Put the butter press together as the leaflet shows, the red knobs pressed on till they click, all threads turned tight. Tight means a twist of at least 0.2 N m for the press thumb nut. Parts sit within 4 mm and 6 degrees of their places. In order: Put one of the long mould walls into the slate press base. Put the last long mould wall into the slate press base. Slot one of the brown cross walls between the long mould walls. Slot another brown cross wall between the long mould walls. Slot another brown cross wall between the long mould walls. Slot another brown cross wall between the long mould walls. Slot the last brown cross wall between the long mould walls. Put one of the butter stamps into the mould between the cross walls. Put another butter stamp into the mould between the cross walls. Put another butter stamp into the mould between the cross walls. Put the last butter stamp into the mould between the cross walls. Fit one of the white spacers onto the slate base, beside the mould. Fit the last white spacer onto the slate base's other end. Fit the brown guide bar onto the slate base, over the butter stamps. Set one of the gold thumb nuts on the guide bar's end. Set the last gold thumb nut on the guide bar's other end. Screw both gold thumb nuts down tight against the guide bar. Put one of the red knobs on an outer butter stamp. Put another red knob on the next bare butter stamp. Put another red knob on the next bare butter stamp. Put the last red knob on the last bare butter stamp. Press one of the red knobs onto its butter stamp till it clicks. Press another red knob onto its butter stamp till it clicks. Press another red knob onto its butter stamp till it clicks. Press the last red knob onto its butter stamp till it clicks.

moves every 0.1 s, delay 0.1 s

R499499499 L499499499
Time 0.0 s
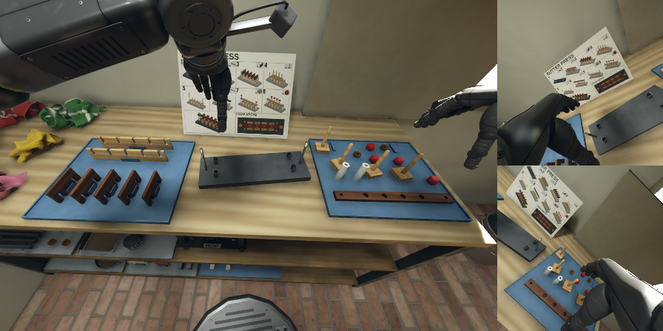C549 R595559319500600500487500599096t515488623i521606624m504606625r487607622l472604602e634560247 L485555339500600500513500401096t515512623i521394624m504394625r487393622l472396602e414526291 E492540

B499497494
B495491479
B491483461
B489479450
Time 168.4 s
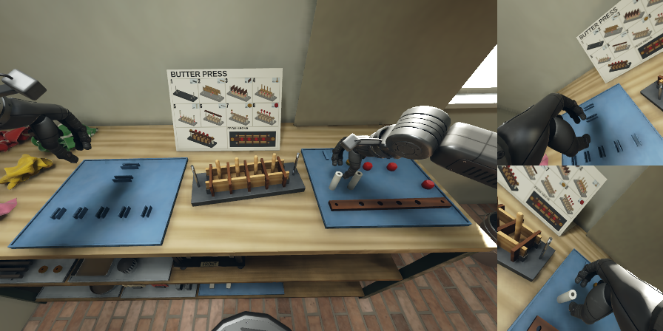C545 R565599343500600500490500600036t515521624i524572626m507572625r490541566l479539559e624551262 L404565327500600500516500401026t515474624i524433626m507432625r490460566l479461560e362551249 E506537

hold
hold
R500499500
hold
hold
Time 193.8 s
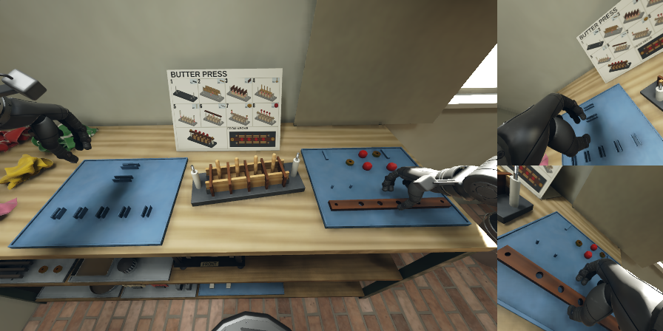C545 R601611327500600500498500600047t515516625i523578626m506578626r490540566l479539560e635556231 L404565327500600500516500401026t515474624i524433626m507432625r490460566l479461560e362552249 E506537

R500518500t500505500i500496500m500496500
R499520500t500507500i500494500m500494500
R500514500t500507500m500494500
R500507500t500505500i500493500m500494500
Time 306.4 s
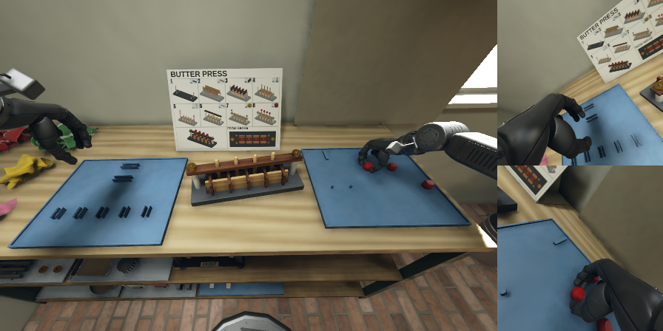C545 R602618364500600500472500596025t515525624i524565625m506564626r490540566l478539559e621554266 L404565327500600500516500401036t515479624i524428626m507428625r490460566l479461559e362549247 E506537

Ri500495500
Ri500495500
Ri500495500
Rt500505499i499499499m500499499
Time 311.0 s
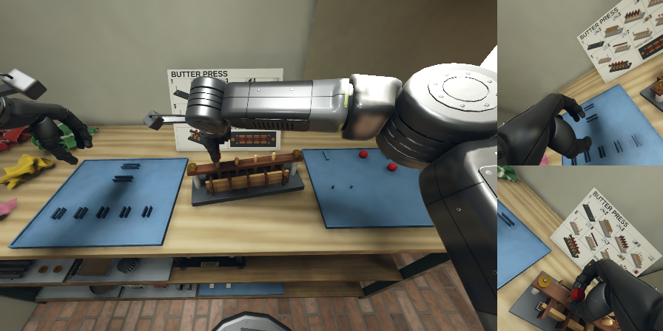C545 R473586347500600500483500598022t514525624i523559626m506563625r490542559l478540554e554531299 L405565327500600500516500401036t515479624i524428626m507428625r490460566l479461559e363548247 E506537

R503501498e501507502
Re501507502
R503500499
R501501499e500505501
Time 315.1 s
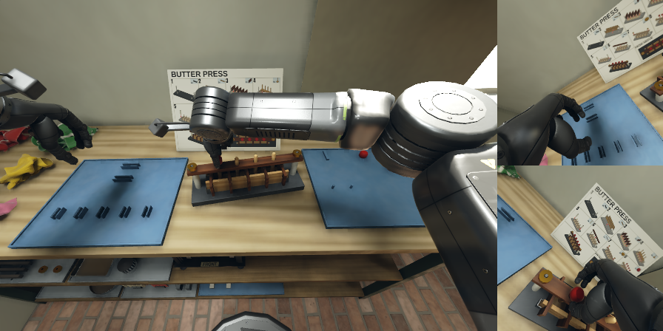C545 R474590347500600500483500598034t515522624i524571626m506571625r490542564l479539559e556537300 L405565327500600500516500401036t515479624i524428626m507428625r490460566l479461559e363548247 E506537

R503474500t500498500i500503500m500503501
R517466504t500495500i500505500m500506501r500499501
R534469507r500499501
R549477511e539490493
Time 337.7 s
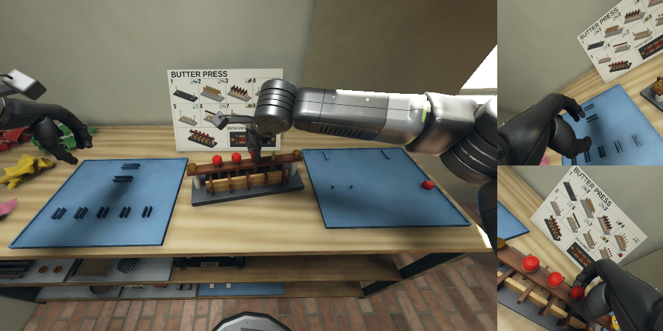C545 R502589351500600500483500599021t515527625i524562626m506565625r490542558l478541553e580538296 L404565327500600500516500401036t515479624i524428626m507428625r490460566l479461559e362548247 E506537

hold
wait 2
Rt500509498i499495499r500500499
hold
R502499499
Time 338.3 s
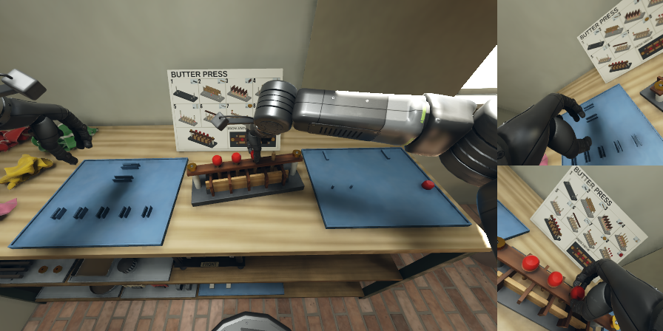C545 R502590351500600500483500599021t514528625i524562626m506565625r490542557l478541553e580538296 L404565327500600500516500401036t515479624i524428626m507428625r490460566l479461559e362548247 E506537

hold
Rt501506499i500496499m500498499
Rr500500501
Rl501500501
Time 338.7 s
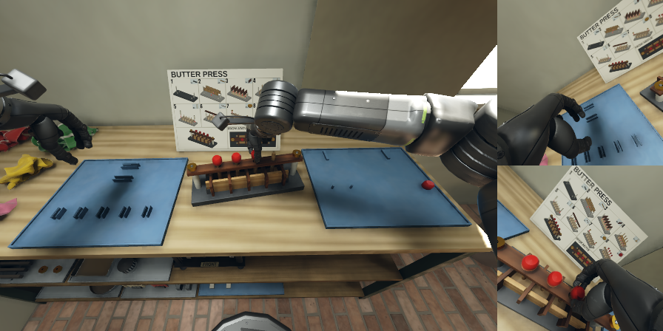C545 R502590351500600500483500599022t514527625i525562626m506565625r490542557l478541553e580538296 L404565327500600500516500401036t515479624i524428626m507428625r490460566l479461559e362548247 E506537

Rt502507498i499496499r500500502
hold
hold
hold
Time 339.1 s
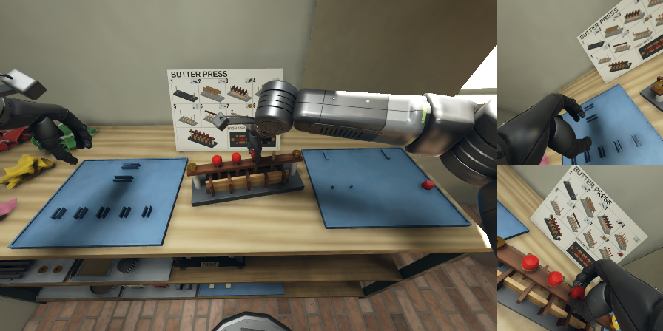C545 R502590351500600500483500599021t514527624i525563626m506565625r490542559l479541554e580538296 L404565327500600500516500401036t515479624i524428626m507428625r490460566l479461559e362548247 E506537

hold
R501500499
R501501499t501505499i499497499
Rt500502500i500499500m500499500
Rt500499500i500501500m500501500
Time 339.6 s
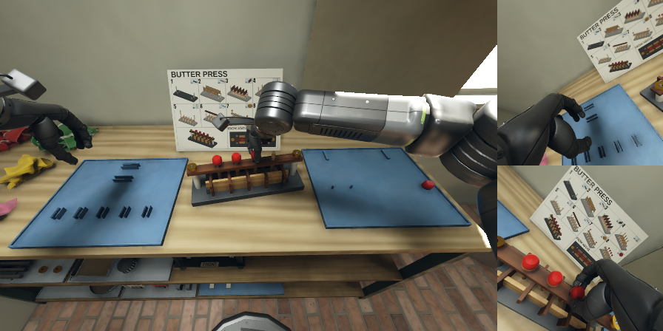C545 R502590351500600500483500599022t515527624i524563626m506565625r490542559l479541554e580539296 L404565327500600500516500401036t515479624i524428626m507428625r490460566l479461559e362548247 E506537

Rt500499500i500501500m500502500
Rt500498500i500502500m500502500
Rt500498500i500503500m500503500
Rt500495500i500507500m500505500r500500501l500500501
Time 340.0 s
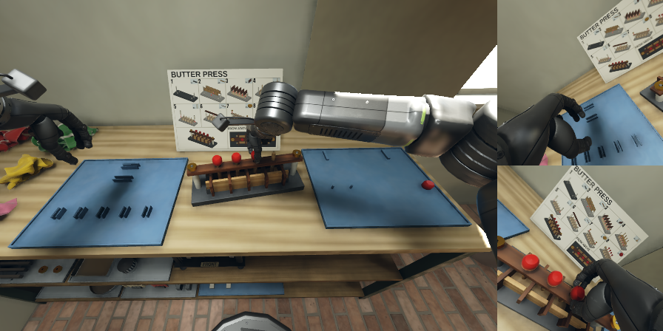C545 R502590351500600500483500599026t514525624i525565626m506567625r490542559l479541554e580539296 L404565327500600500516500401036t515479624i524428626m507428625r490460566l479461559e362548247 E506537

Rt501496500i499508499m500504500r500500502
Rt501498500i499505499r500500503l500500503
Rl500500503
Rt500501500r500500502l500500502
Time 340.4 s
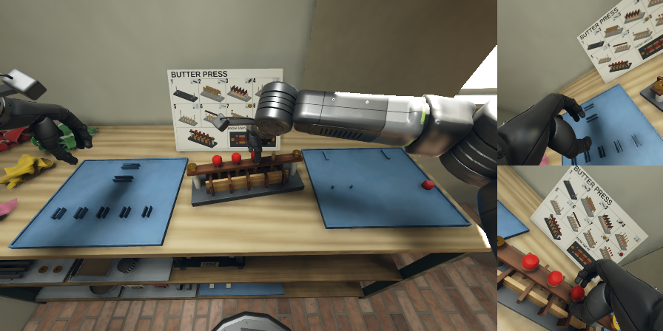C545 R502590351500600500483500599035t515522624i524572625m506571625r490542562l478541556e580539296 L404565327500600500516500401036t515479624i524428626m507428625r490460566l479461559e362548247 E506537

Ri500499500r500500502l500500502
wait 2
R501487499r500499501l500499501
R503475498t500497500i500503500m500503500e500486497
R517467498t500495500i500505500m500505500e512484492
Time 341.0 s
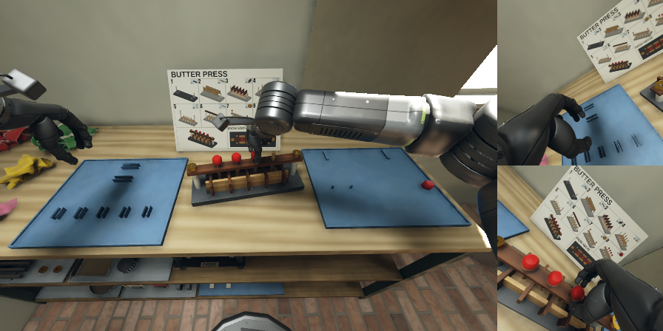C545 R502587351500600500483500599034t515522624i524571625m506571625r490542565l478540559e581536296 L404565327500600500516500401036t515479624i524428626m507428625r490460566l479461559e362548247 E506537

R533469497r500499501l501499501e526486486
R547477497e537492481
R553486496
R556492496500501500500
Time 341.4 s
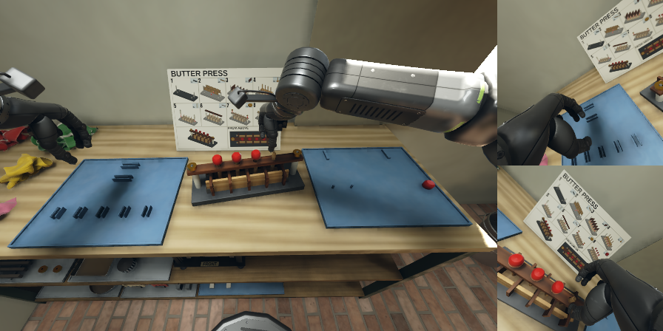C545 R516577350500600500483500599043t515518624i524576625m506576625r490540566l479539560e594532289 L405565327500600500516500401036t515479624i524428626m507428625r490460566l479461559e363548247 E506537

R556495496500502500500
R556497496499502500500e537505473
R556498496499502500500e535505471
R556498495e533507470
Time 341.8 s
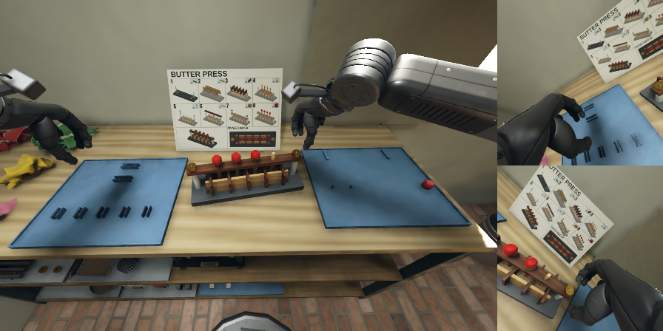C546 R539575349500600500485500599044t515518624i524576625m506576625r490540566l479539560e609535277 L404565327500600500516500401036t515479624i524428626m507428625r490460566l479461559e362548247 E506537

R555499495500501500500e529509471
R556500496500501500500e527509470
R556499496500501500500e524508470
R557499496500502500500e522509470
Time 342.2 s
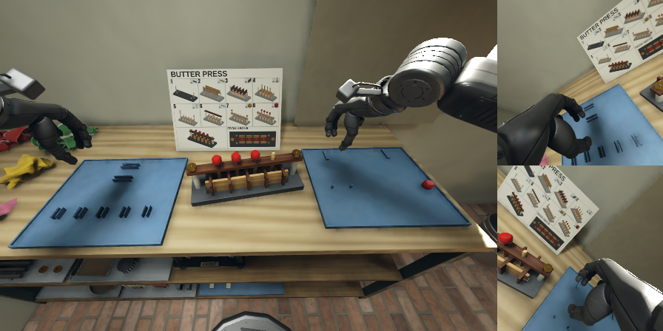C545 R558575348499600500486500599044t515518624i524576625m506576625r490540566l479539560e618538268 L404565327500600500516500401036t515479624i524428626m507428625r490460566l479461559e362549247 E506537

R556499496e519510472
R556499496e516509474
R556499496500501500500e514506474
R555498496
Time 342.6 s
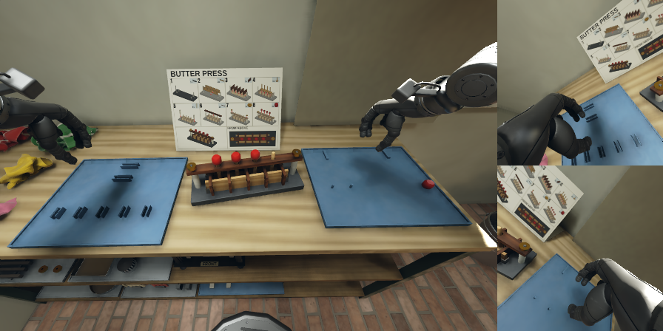C546 R584575346499600500488500599044t515518624i524576625m506576625r490540566l479539560e627542254 L404565327500600500516500401036t515479624i524428626m507428625r490460566l479461559e362548247 E506537

R556499496500502499500
R556501496
R555501496500502500500
R555503496
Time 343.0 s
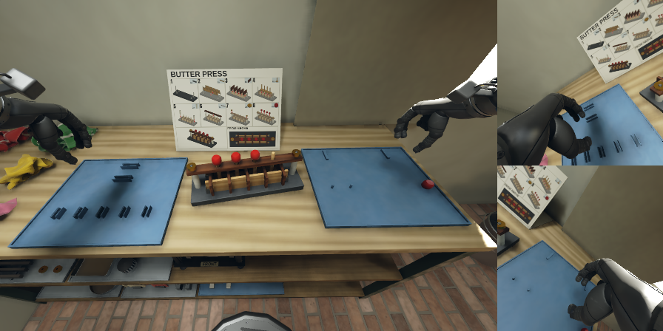C545 R604575345500600500490500600044t515518624i524576625m506576625r490540566l479539560e630544248 L404565327500600500516500401036t515479624i524428626m507428625r490460566l479461559e362548247 E506537

R555506496500502500500
R554511496
R551517496e502505493
R543527496e502505495
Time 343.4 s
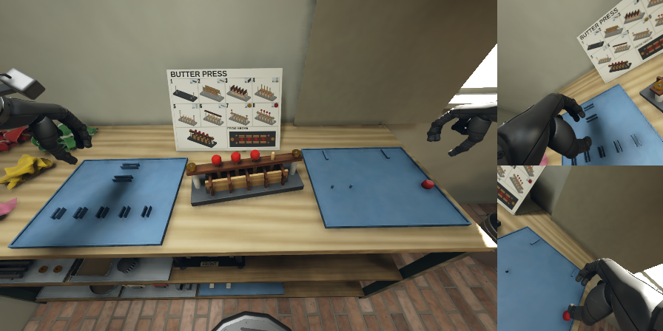C545 R629579344499600500492500600044t515518624i524576625m506576625r490540566l479539560e632547244 L404565327500600500516500401036t515479624i524428626m507428625r490460566l479461559e362548247 E506537

R533537497
R519548498
R506550499
R500547499
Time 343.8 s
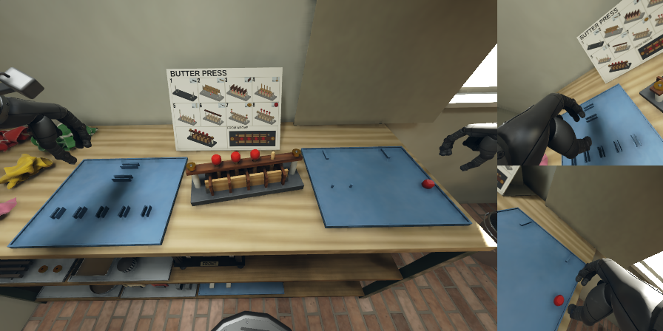C546 R640593343499600500492500600044t515518624i524576625m506576625r490540566l479539560e632550243 L404565327500600500516500401036t515479624i524428626m507428625r490460566l479461559e362548247 E506537

R499539499
R499523499
R499509499
R499501500
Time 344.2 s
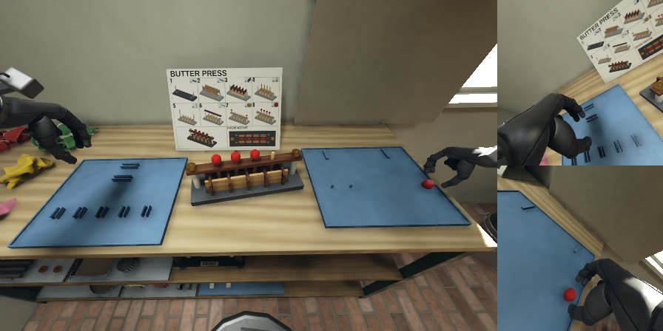C546 R640609343499600500492500600044t515518624i524576625m506576625r490540566l479539560e632555242 L404565327500600500516500401036t515479624i524428626m507428625r490460566l479461559e362548247 E506537

hold
hold
R500498499
hold
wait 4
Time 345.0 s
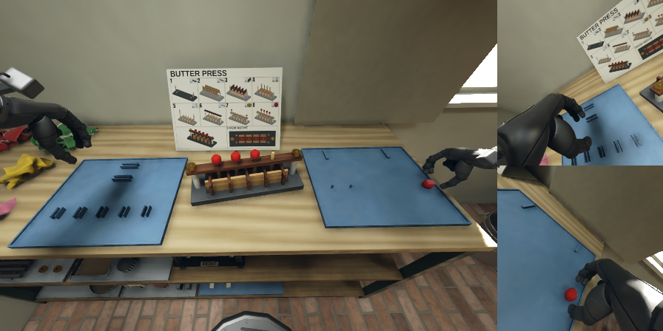C546 R640610343499600500493500600044t515518624i524576625m506576625r490540566l479539560e632555243 L404565327500600500516500401036t515479624i524428626m507428625r490460566l479461559e362548247 E506537

R499499500
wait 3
R499509500
R499519501501501499500t500504500i500497500m500497500
R499521501t500506500i500495500m500495500
R500514500t500506500i500495500m500495500
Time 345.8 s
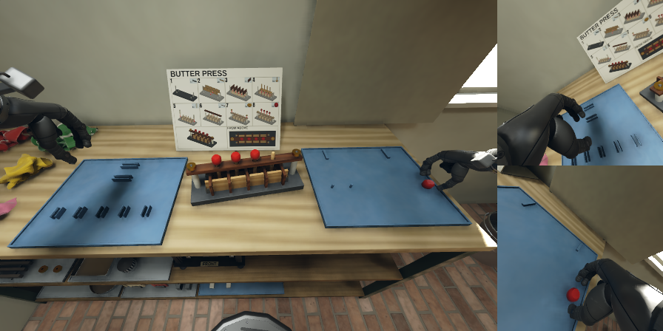C546 R640615343500600500493500600040t515519624i524574625m506575625r490540566l479539560e632557243 L404565327500600500516500401036t515479624i524428626m507428625r490460566l479461559e362548247 E506537

R500507499t500505500i500495500m500495500
R500501499500500500500t500504500i500495500m500495500
Rt500504500i500495500m500495500
Rt500504500i500495500m500495500
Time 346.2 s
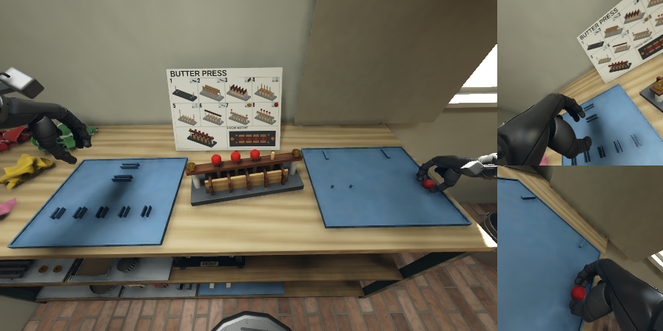C546 R640618343500600500493500600029t515525625i524569625m506569625r490540566l479539560e632557243 L404565327500600500516500401036t515479624i524428626m507428625r490460566l479461559e362548247 E506537

Rt500505500i500495500m500495500
Rt499500500i500495500m500499500
Ri500495500
Rt500506498i500499499m500497498l500500499
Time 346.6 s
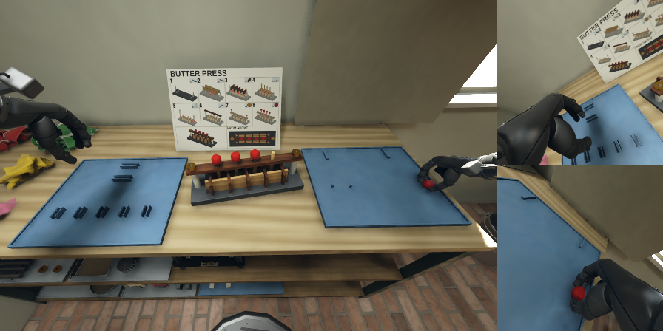C546 R640617343500600500493500600023t515526625i524563626m506566626r490540566l479539560e632557244 L404565327500600500516500401036t515479624i524428626m507428625r490460566l479461559e362548247 E506537

Rt501510498i499499499m500495498r500500497l500500498
Rt502507498i500500499m500497499l500500497
Rt501506499r500500497
R500494499i500498499r500500497l501501498e500495500
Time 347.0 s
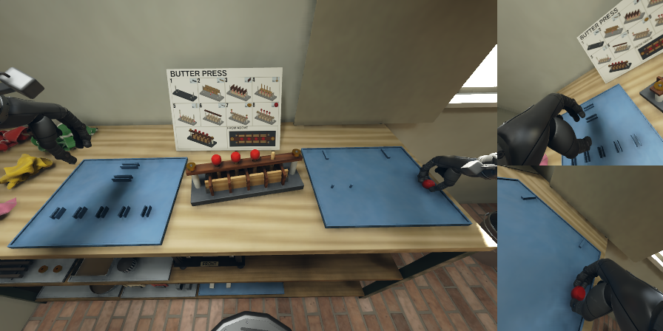C546 R640618343500600500493500600021t515528624i524563625m506565625r490540564l479539558e632557244 L404565327500600500516500401036t515479624i524428626m507428625r490460566l479461559e362548247 E506537

R500484499m500496499l500501498
R498469500r499501498
R496457500i499498500l500501498
R491448501
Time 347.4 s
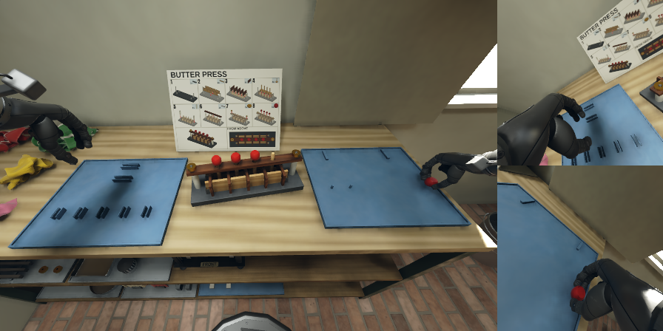C545 R640612344500600500493500600021t516528624i524563625m506565626r490541561l479540555e632555243 L404565327500600500516500401036t515479624i524428626m507428625r490460566l479461559e362549247 E506537

R485446501
R475450501
R466456502e499486503
R459464503t500507499r500501499e497486507
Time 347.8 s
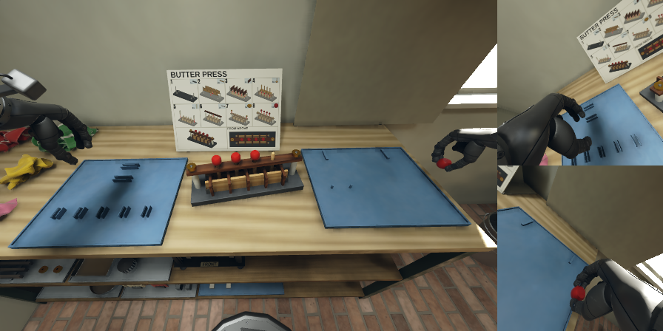C545 R633590344500600501493499600021t516528624i523563625m506565626r490541560l479541554e632549243 L404565327500600500516500401036t515479624i524428626m507428625r490460566l479461559e362549247 E506537

R453471504499499500500i500497499e496488510
R449478504500498500500t500508498m500496498r500501498l500500499
R447488503500498500500
R446490504500498501500l500500499
